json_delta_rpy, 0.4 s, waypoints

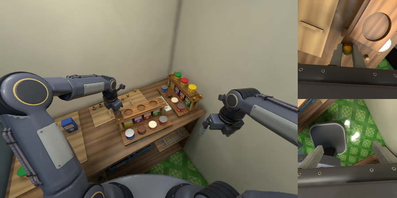R 310 -288 233, 0 0 -100, 0 -100 0, 110. L 489 204 146, 0 0 -100, -64 -77 0, 21. Base. Head 1 46. Camera 52 1 726, 69 1 -73, 1 -100 0

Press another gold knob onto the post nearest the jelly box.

{"right": {"position": {"x": -0.1, "y": -0.1, "z": -0.1}}, "left": {"position": {"x": 0.1, "y": 0.7, "z": 8.8}, "rotation": {"roll": 0.1, "pitch": 0.1, "yaw": 0.0}, "grip": 0.28}}
